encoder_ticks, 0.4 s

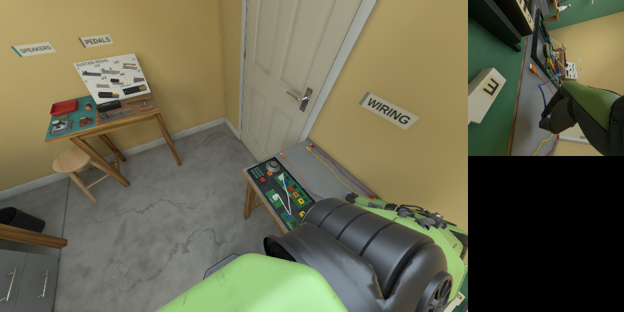R joints -37 55 24 75 -6, 117 -663 37, 57 -42 -71, 64 76 6, 0, tips 15 38 125, 17 57 127, 6 45 63, -10 43 56. Torso joints 791. Base. Head -29 52. Camera 116 -37 738, 55 -30 -78, -48 -88 0
1623,2669,2317,2902,1978,0,15,38,125,17,57,127,6,45,63,-10,43,56,791,0,0,2048,1722,2634

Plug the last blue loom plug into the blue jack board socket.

1624,2669,2315,2902,1978,0,18,51,120,18,41,121,6,44,63,-10,42,56,823,0,0,2048,1723,2634
